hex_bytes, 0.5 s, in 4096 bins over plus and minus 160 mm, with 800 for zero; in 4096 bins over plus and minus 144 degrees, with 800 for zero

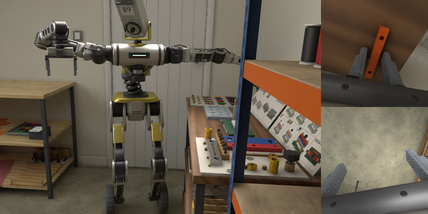R -468 178 1341, 0 100 0, 98 0 19, 110. L 649 378 1786, 0 100 0, -6 0 100, 28. Base. Camera 399, 0 24 97, 100 -2 0

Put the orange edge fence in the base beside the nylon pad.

800800800800800800000800800800800800800FFF800800800
